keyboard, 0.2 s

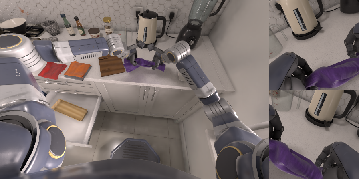R 112 455 466, -30 95 4, 13 0 99, 6, tips 18 32 106, 18 62 108, 6 44 67, -10 42 60, -21 40 54. L 10 448 481, 30 95 -4, -14 0 -99, 0, tips 17 -40 106, 19 -55 107, 7 -45 63, -10 -43 56, -22 -42 51. Base. Head 6 57. Camera 973, 0 84 54, 100 0 0

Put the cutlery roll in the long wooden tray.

R> x6 B -6 6 0.0
